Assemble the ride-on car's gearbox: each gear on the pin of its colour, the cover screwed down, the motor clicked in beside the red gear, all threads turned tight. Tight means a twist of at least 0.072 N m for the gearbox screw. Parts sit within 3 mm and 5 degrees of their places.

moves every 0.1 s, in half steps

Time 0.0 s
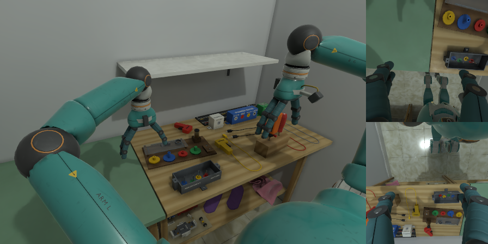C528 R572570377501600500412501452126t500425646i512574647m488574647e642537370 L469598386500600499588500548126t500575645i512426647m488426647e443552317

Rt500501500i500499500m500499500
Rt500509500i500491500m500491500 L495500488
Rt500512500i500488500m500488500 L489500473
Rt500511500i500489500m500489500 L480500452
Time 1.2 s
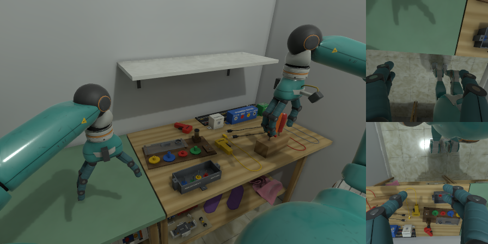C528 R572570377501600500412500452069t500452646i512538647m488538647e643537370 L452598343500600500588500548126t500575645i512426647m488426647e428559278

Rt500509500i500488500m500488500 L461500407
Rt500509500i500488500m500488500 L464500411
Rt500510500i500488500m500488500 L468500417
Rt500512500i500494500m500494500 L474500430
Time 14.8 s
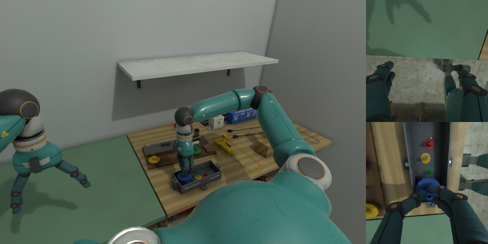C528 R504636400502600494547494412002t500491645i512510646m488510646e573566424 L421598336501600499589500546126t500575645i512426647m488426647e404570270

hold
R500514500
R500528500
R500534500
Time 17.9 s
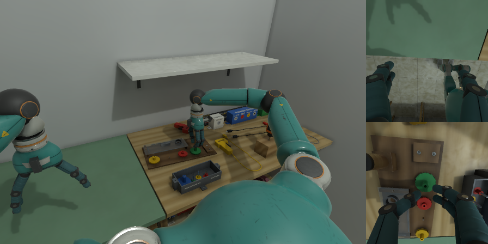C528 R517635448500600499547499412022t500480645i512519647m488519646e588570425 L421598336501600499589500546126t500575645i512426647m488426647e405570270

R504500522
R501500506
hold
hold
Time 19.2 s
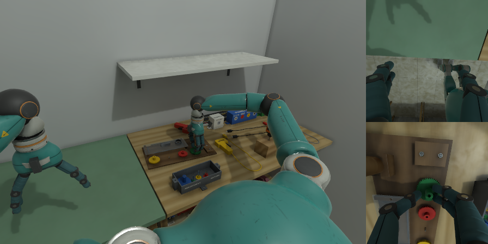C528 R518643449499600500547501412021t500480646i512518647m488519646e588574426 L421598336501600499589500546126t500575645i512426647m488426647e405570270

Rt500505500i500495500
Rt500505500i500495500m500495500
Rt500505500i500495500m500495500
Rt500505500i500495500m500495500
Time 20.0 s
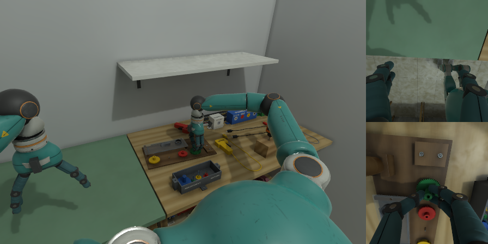C528 R518643449499600500547501412005t500489645i512510646m488511646e589574426 L421598336501600499589500546126t500575645i512426647m488426647e405570270

R500498500t500513494i500490496m500491496
R500482500m500491496
R500464500m500490496
R500458500
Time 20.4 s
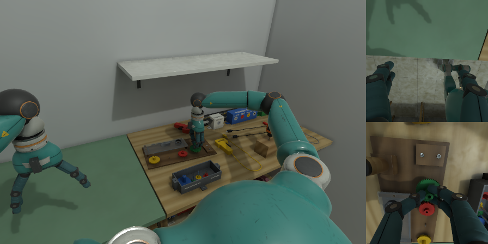C528 R518638449499600500547501412002t500490645i512509646m488510646e589573426 L421598336501600499589500546126t500575645i512426647m488426647e405570270

R500462500t500507497i500495498m500494498
R500478500
hold
Ri500494498m500493497
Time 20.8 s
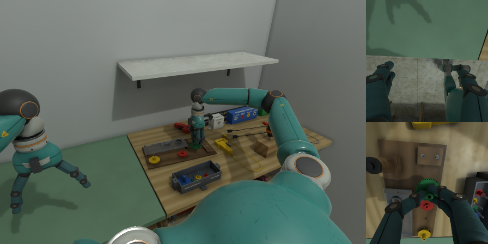C528 R518634449499600500547501412003t500490645i512510646m488510646e589571426 L421598336501600499589500546126t500575645i512426647m488426647e405570270

hold
R500498496
R498494482
R497488464498500500500
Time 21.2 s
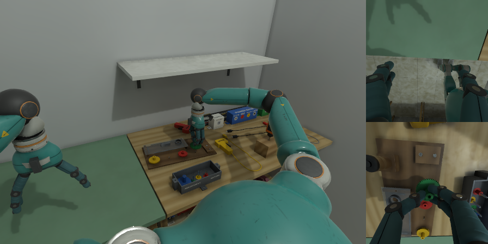C528 R518634448499600500547501412003t500490645i512510646m488510646e589570425 L421598336501600499589500546126t500575645i512426647m488426647e405570270

R495484442
R493480424498500500500e507476491
R490482413496500500500
R489488405
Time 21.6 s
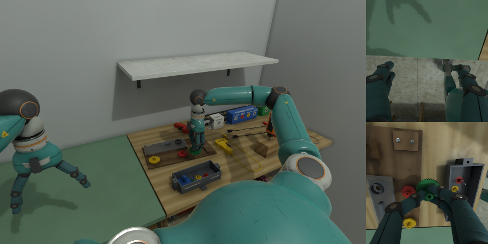C528 R516630430499600498547499411003t500490645i512510646m488510646e591566424 L421598336501600499589500546126t500575645i512426647m488426647e405570270

R491498402496500500500
R491502404496500500500
R492508410494500501500
R491514419
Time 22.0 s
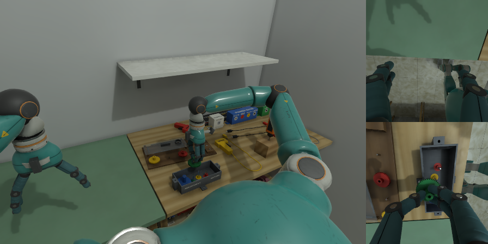C528 R514630412499600496546497411003t500490645i512510646m488510646e589565423 L421598336501600499589500546126t500575645i512426647m488426647e404570270

R492514438e484492499
R494510458498500500500
R498506478
hold
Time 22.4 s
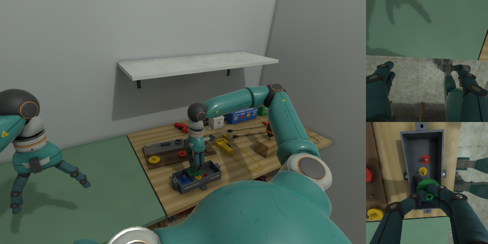C528 R513633402498600495546496412003t500490645i512510646m488510646e585564423 L421598336501600499589500546126t500575645i512426647m488426647e405570270

hold
hold
R500504500
R500508502500500498500
R498512502
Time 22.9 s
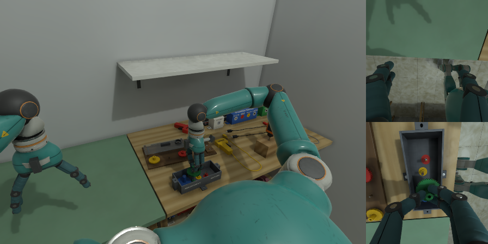C528 R513633402499600494546496412003t500490645i512510646m488510646e585564424 L421598336501600499589500546126t500575645i512426647m488426647e405570270

R498512500
R500512500
R502510500
R500506500
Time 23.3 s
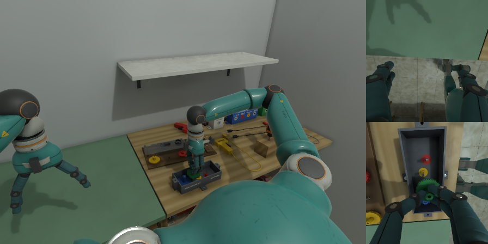C528 R513636402499600494546495412003t500490645i512510646m488510646e585565424 L421598336501600499589500546126t500575645i512426647m488426647e405570270

R500502500
hold
hold
R500514500
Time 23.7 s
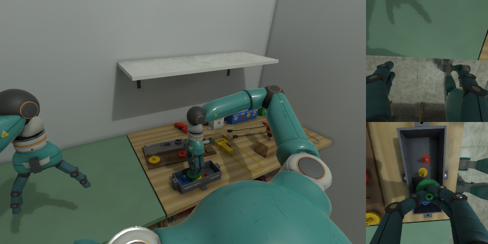C528 R513636402499600494546495412003t500490645i512510646m488510646e585565424 L421598336501600499589500546126t500575645i512426647m488426647e405570270

R500528500
R500534500t500506498m500493497
R500530500t500505498i500495498m500494498
R500518502t500502499i500498499m500498499
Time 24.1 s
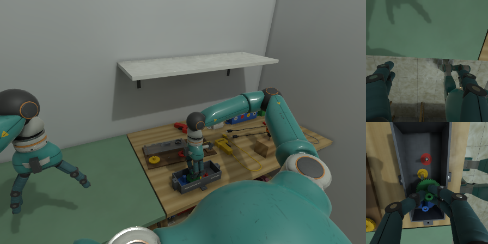C528 R513642401499600494546495412003t500490645i512510646m488510646e584568425 L421598336501600499589500546126t500575645i512426647m488426647e405570270

Rt500499500i500501500m500501500
Rt500498500i500502500m500502500
Rt500497500i500503500m500503500
Rt500497500i500503500
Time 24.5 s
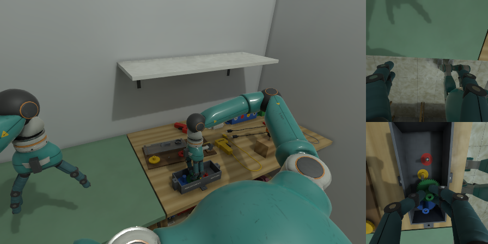C528 R513643402499600494546495412008t500488645i512512647m488514647e584569425 L421598336501600499589500546126t500575645i512426647m488426647e405570270

Ri500503500
Rm500501499
hold
Rm500500499
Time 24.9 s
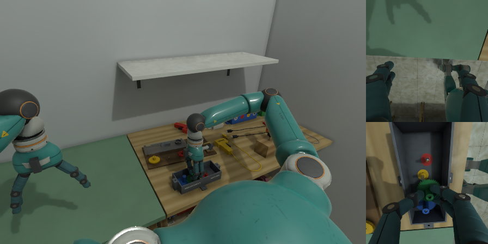C528 R513643402499600494546495412012t500486645i512514647m488516646e584569425 L421598336501600499589500546126t500575645i512426647m488426647e405570270

hold
hold
R498482500t500495500i500504500m500503500
R492464505m500504501
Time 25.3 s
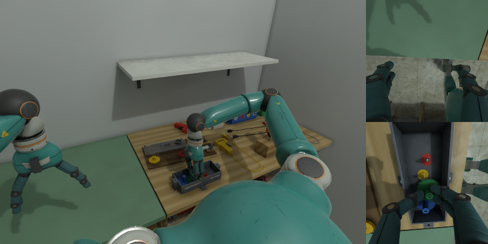C528 R513642402499600494546495412014t500485645i512515647m488516646e584568425 L421598336501600499589500546126t500575645i512426647m488426647e405570270

R471458517t500495500
R449462531502500500500i500502500e459482494
R432476542e441488493
R422488549502500500500
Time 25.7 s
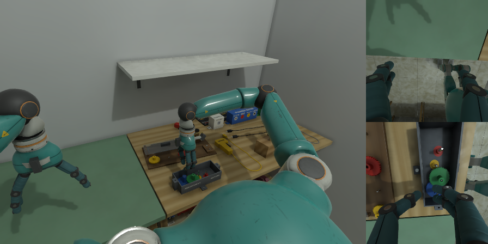C528 R503634408500600495546496411022t500480645i512519647m488519647e576565424 L421598336500600499589500546126t500575645i512426647m488426647e405570270

R418500552502500500500
R418506552504500500500
R418508552
R418508552504500502500
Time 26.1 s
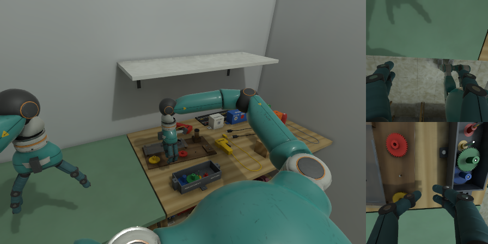C528 R485635419500600497546497411022t500480645i512519647m488519647e559569422 L421598336500600499589500546126t500575645i512426647m488426647e405570270

R424508549
R432508544504500502500
R447506535
R462504524
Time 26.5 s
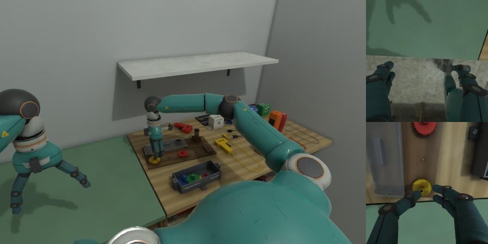C528 R471637429500600499547499412022t500480645i512519647m488519647e544574417 L421598336500600499589500546126t500575645i512426647m488426647e405570270

R481502514
hold
hold
hold
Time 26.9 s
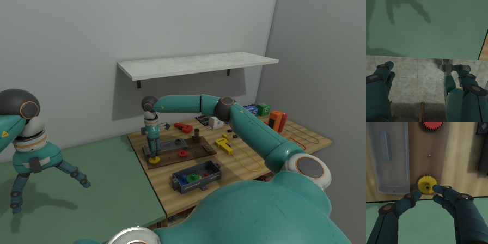C528 R468637431500600499547500412022t500480645i512519647m488519647e541575416 L421598336500600499589500546126t500575645i512426647m488426647e404570270

R500516502502500500500
R501532506
R500540504
R500534502
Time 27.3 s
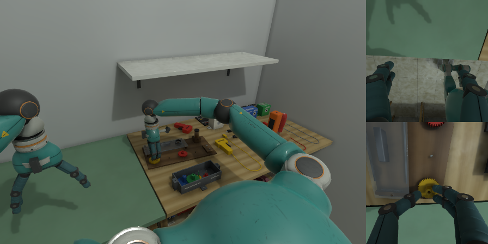C528 R468641431500600500547500412022t500480645i512519647m488519647e541577416 L421598336501600499589500546126t500575645i512426647m488426647e405570270

R500520500
hold
Rt500503500i500496500m500496500
Rt500504500m500495500
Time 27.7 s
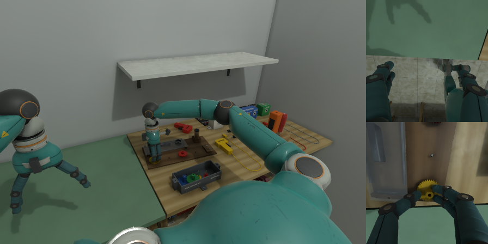C528 R468644431500600500547500412021t500480645i512518646m488519647e541578417 L421598336501600499589500546126t500575645i512426647m488426647e405570270

Ri500496500
Rt500499500i500496500m500495500
Ri500496500m500496500
Ri500501500m500496500
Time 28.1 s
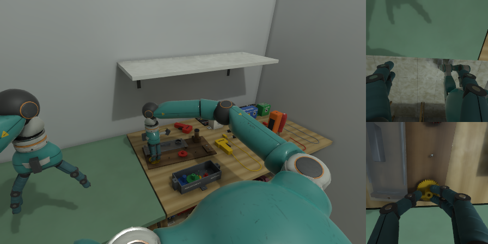C528 R468644431500600500547500412015t500481645i512513646m488512646e541578417 L421598336501600499589500546126t500575645i512426647m488426647e405570270

Rm500496500
Rm500496500
Ri500501501m500501501
Rt500505498i500497499m500498499
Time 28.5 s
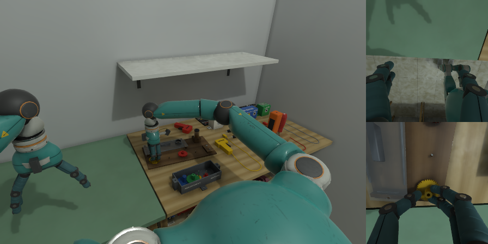C528 R468645431500600500547500412014t500481645i512514646m488509646e541579417 L421598336501600499589500546126t500575645i512426647m488426647e405570270

Rt500510497i500493498m500495498
Rt500513495i500491497m500493496
R502500500m500493497
R502486500
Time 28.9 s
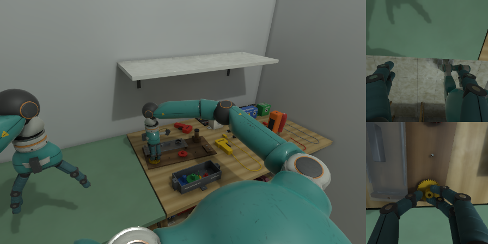C528 R468645431500600500547500412007t500484644i512513645m488504644e541578417 L421598336501600499589500546126t500575645i512426647m488426647e405570270

R500468500t500508497i500493498m500499500
R500458500t500504499i500493498m500499500
R500460500m500498500
R500474500t500505499
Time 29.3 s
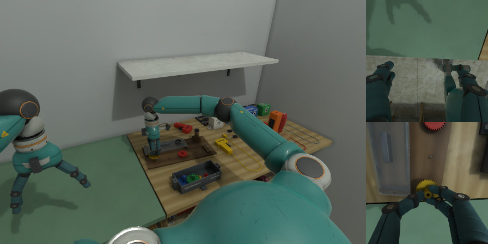C528 R468637431500600500547501412002t500488643i512511645m488503644e542575416 L421598336501600499589500546126t500575645i512426647m488426647e405570270

Ri500492497m500497499
Rt500506498
hold
R502500498
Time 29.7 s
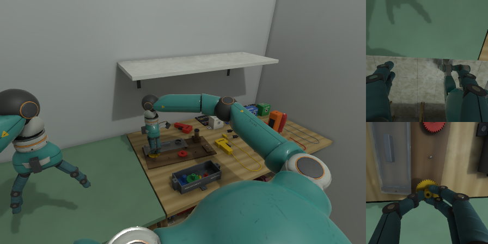C528 R469636431500600500547500412002t500488644i512511645m488502644e542574416 L421598336501600499589500546126t500575645i512426647m488426647e405570270

R515498493
R531492485
R550486477500500498500
R566484470e566470520
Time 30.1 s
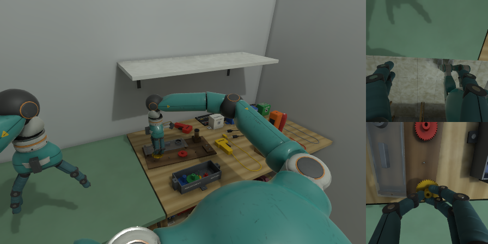C528 R475634428500600500547500412002t500488644i512511645m488502644e549572419 L421598336501600499589500546126t500575645i512426647m488426647e405570270

R577482465500500498500e578462517
R583482460t500508497i500491497m500497499e580468515
R585482458500500498500i500490497
R587484458
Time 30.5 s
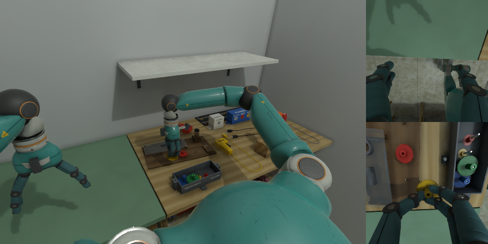C528 R490631421501600501547500412001t500489643i512511646m488502643e566565422 L421598336501600499589500546126t500575645i512426647m488426647e404571270

R587492460500500496500i500488496m500497499
R585502460i500488495
R577512463t500508497
R567516468500500498500
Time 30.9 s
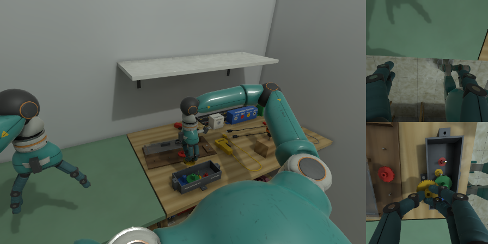C528 R511630411502600501547500412000t500489644i512511646m488500643e582563423 L421598336501600499589500546126t500575645i512426647m488426647e404571270

R552518475t500506498i500489496m500501501
R535516483t500505498i500490496m500502501
R517510492t500504498
hold
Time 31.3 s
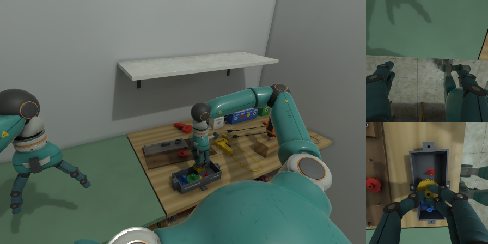C528 R519633407503600501547500412000t500489644i512511646m488500643e589564423 L421598336501600499589500546126t500575645i512426647m488426647e404571270

R500500500m500501501
hold
R500500500500500498500
R498504500499500492500
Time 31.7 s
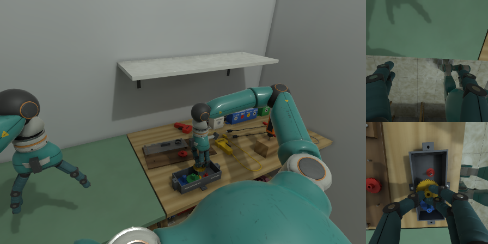C528 R519634407503600501547499412000t500488644i512511646m488500644e589564423 L421598336501600499589500546126t500575645i512426647m488426647e404570270

R498508500499500488500
R498512500
R498512502
R500512500
